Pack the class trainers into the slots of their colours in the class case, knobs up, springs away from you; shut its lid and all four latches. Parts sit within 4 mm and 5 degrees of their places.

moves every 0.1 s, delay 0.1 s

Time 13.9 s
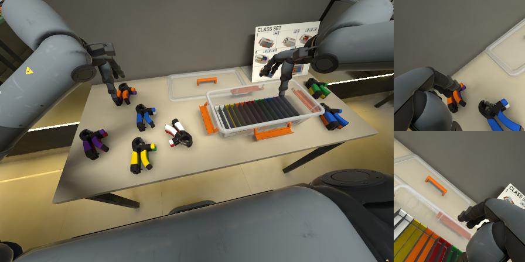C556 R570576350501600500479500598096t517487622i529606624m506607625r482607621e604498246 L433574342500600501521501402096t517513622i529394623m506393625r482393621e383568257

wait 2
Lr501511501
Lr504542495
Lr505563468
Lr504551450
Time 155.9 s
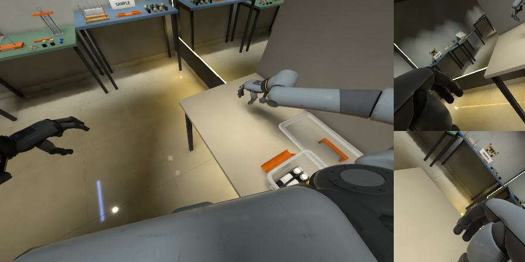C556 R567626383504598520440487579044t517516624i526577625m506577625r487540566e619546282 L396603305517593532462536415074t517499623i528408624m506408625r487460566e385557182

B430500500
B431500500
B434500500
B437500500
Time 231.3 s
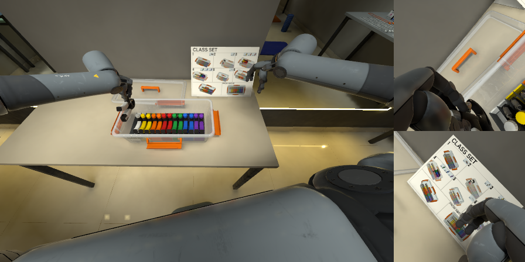C556 R571603382500600500473500596074t517501624i528592625m506592625r487540566e620542279 L416615373478597489498489401012t517467623i525440624m506435624r486457556e392538273

L502519493501502501500
L501525493503501501500
L501529492504501501500
L500530492504500500500
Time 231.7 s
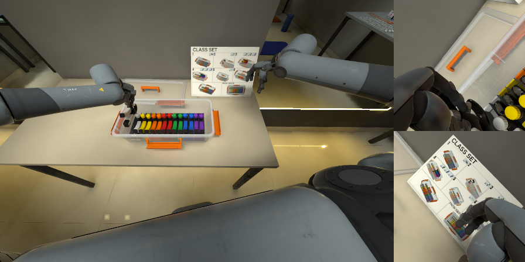C556 R571603382500600500473500596074t517501624i528592625m506592625r487540566e620542279 L416626370476597493496492400012t517467623i525440624m506435624r486457556e390543272

L500528493505500500500e496516496
Re500500500 L500525495506500500500e496516495
L500522494508499500500e495518494
L499520494509497499500
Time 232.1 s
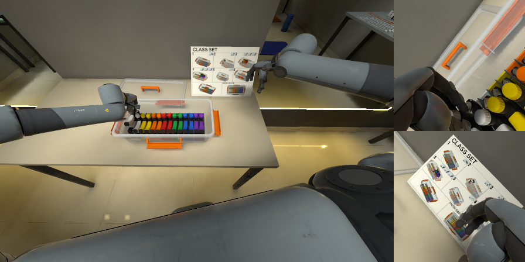C556 R571603382500600500473500596074t517501624i528592625m506592625r487540566e620542279 L416637368476597502497502400012t517467623i525440624m506435624r486457556e388551270

L499518494508496499500
L499515494506496500500
L500511496503497500500
L500507499
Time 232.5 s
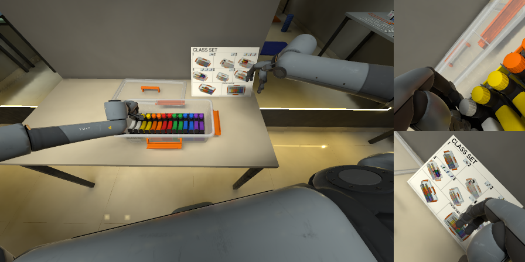C556 R571603382500600500473500596074t517501624i528592625m506592625r487540566e620542279 L416644366477597510503511401012t516467623i525440624m506435624r486457556e387558267

L500503500
L499503499500500500500
hold
hold
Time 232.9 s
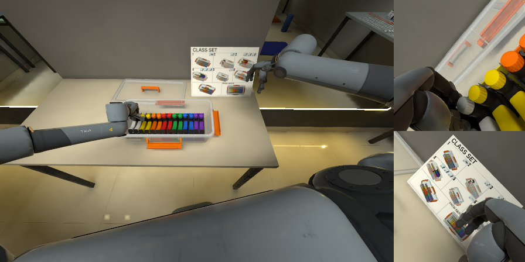C556 R571603382500600500473500596074t517501624i528592625m506592625r487540566e619542279 L416645366477597511503511401012t516467623i525440623m506435624r486457556e387559267

Lt503477491i499510496m500512495
L500502499t501492498i500503499m500504499
Lt500501500i500499500m500499500
Lt500501500i500499500m500499500
Lt500502500i500499500m500499500
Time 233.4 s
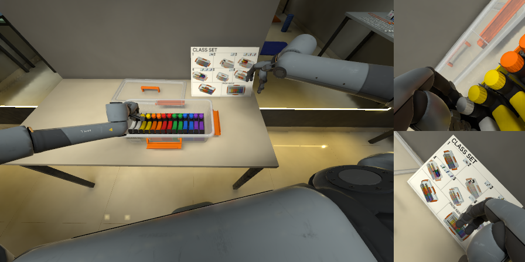C556 R571603382500600500473500596074t517501624i528592625m506592625r487540566e619542279 L416645366477597510503511401016t516469623i525439624m506433624r486457556e387559267

L499500499t500502500i500498500m500498500
L501494499t500507500i501494500m500495500r500501502
L503485499t501513500i501486500m500488499r500501505
L505472498t501512500i501487501m500489500r500502506
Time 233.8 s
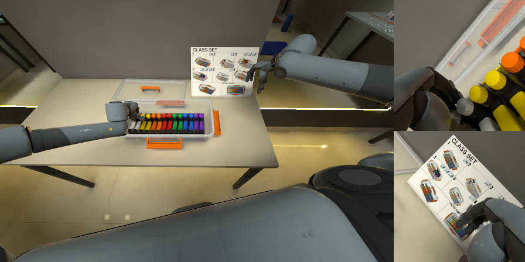C556 R571603382500600500473500596074t517501624i528592625m506592625r487540566e620542279 L417642366477597510503511401030t516476623i525432624m506427624r487458558e387557266

L506462497m500495500r500502506e495477496
L504461499m500501500r500501505e496475496
L501467500500500500500m500502500r500500504e496480495
L500482500
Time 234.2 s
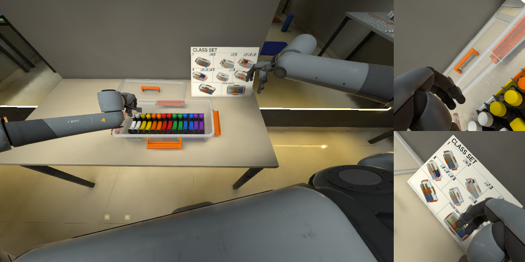C556 R571603382500600500473500596074t517501624i528592625m506592625r487540566e619542279 L418626365477597511503512401043t517483623i526423625m506422624r487460565e384548264

L500495500
hold
hold
hold
hold
